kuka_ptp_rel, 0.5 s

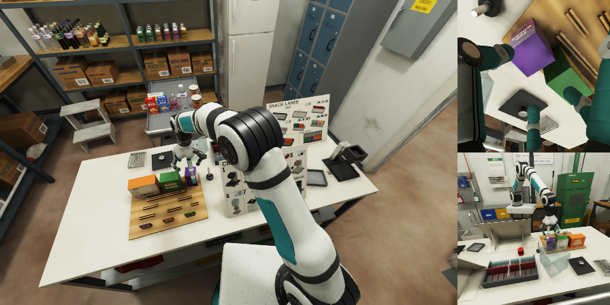R joints -41 41 84 6 53 -62, 524 426 171, -2 9 -100, -16 98 9, 79, tips 0 -47 147, 110 -35 132, 28 38 147, -28 38 147, -113 -37 129. Torso joints 771. Base. Camera 20 195 854, 65 4 -76, 7 -100 0

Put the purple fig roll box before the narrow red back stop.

PTP_REL {A1 -0.22, A2 2.64, A3 0.06, A4 -0.08, A5 -2.41, A6 -0.10}
GRIP(78.9)
